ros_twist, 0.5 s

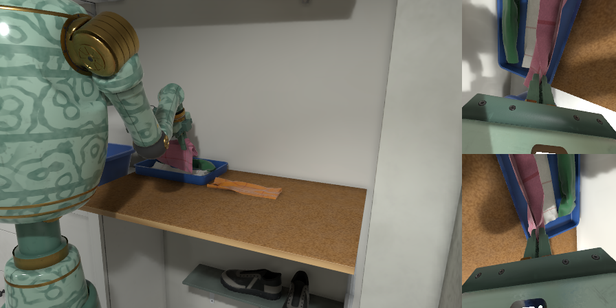R 553 -87 146, 38 1 -93, 93 0 38, 3. L 553 93 144, 38 -1 -93, -93 1 -38, 3. Base. Camera -508 -773 440, 88 41 -25, 42 -91 1

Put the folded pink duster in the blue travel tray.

right_twist: {linear: {x: 0.155, y: 0.003, z: -0.019}, angular: {x: 0.01, y: -0.19, z: 0.01}}
right_gripper: {position: 0.004}
left_twist: {linear: {x: 0.156, y: 0.002, z: -0.019}, angular: {x: 0.01, y: -0.20, z: 0.01}}
left_gripper: {position: 0.004}
cmd_vel: {linear: {x: 0.000, y: 0.000}, angular: {z: 0.000}}
